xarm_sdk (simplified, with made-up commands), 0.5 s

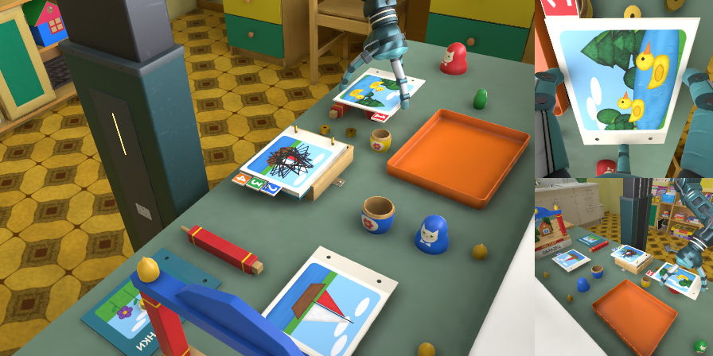R 361 -315 74, 0 0 -100, 51 86 0, 148, tips 0 -94 146, 80 46 147, -79 46 147. Base. Camera -632 -760 670, 60 50 -63, 60 -80 -7
arm.set_servo_cartesian([361.2, -315.2, 74.1, 179.9, -0.1, 149.3])
arm.set_gripper_position(850)
arm.move_thumb(0.0, -93.9, 146.2)
arm.move_index(80.4, 46.4, 146.8)
arm.move_middle(-79.5, 45.9, 147.2)
base.move(0.0, 0.0, 0.0)

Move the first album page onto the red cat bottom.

arm.set_servo_cartesian([360.8, -314.7, 64.4, 179.9, 0.0, 149.3])
arm.move_thumb(0.0, -90.9, 147.2)
arm.move_index(77.5, 43.5, 148.8)
arm.move_middle(-77.5, 43.9, 148.1)
base.move(-0.2, 0.0, 0.0)
